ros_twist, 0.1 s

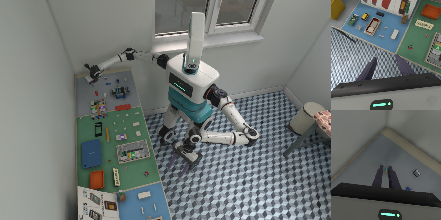R 429 -726 864, 1 -53 -85, -100 -2 0, 19. L 527 337 982, 50 3 -87, 7 -100 0, 70. Base. Camera 950 604 2122, -47 -42 -77, -71 71 5

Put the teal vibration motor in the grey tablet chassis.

right_twist: {linear: {x: -0.003, y: -0.017, z: -0.043}, angular: {x: 0.00, y: -0.01, z: -0.07}}
right_gripper: {position: 0.019}
left_twist: {linear: {x: 0.000, y: 0.000, z: 0.000}, angular: {x: 0.00, y: 0.00, z: 0.00}}
left_gripper: {position: 0.070}
cmd_vel: {linear: {x: 0.000, y: 0.000}, angular: {z: 0.00}}
